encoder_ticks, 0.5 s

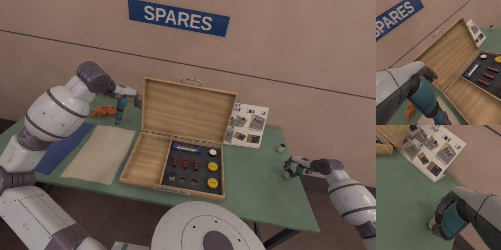R joints 103 79 -63 91 89 -57 -6, 764 -577 58, 0 0 -100, 96 27 0, 24, tips 22 33 153, 30 79 154, 6 77 155. L joints 134 69 -57 105 92 -92 18, 680 378 382, 1 0 -100, -94 33 -1, 119, tips 21 14 152, 30 -130 154, 6 -130 154. Torso joints 277. Base. Camera 62 102 928, 74 0 -67, 11 -98 13
3218,2948,1333,3083,3064,1397,1983,24,22,33,153,30,79,154,6,77,155,3569,2829,1396,3245,3091,1004,2256,119,21,14,152,30,-130,154,6,-130,154,277,0,0,2048

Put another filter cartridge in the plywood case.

3252,2947,1325,3088,3065,1371,1993,10,22,39,151,30,75,153,6,74,154,3569,2829,1396,3245,3091,1004,2255,119,22,14,152,30,-130,154,6,-130,154,277,0,0,2048
